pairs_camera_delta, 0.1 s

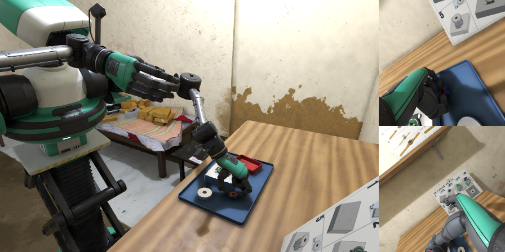R -54 -116 538, 88 17 44, 34 42 -84, 96, tips 15 -12 123, 21 106 124, 4 106 125, -13 107 122, -28 104 102. L 142 221 729, 1 94 33, -93 -12 36, 12, tips 18 -27 107, 18 -65 108, 7 -44 67, -10 -41 60, -21 -40 54. Base. Camera 502, -3 -92 -39

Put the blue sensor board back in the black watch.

R: position x=+0 y=+0 z=+0 | L: position x=+1 y=-4 z=-2 grip=-12 thumb thumb_x=+0 thumb_y=-2 thumb_z=-1 index index_x=+1 index_y=+5 index_z=-2 middle middle_x=+0 middle_y=+0 middle_z=+0 ring ring_x=+0 ring_y=+0 ring_z=+0 little little_x=+1 little_y=+0 little_z=+0 | base forward=+0 left=+0 turn_left=+0.0
